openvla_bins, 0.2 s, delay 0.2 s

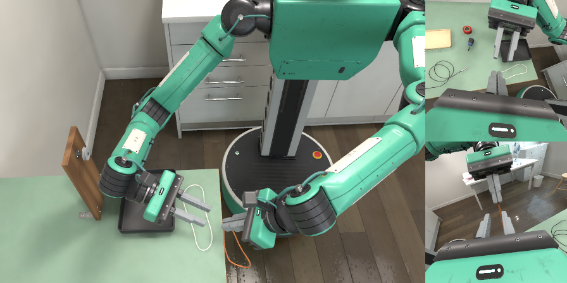R -22 165 809, 91 42 7, -31 77 -56, 26. L 35 182 786, -67 29 68, 26 -77 58, 1. Camera 1021, 0 -60 -80

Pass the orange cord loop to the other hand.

128 128 128 128 128 128 60 130 125 126 129 129 129 8
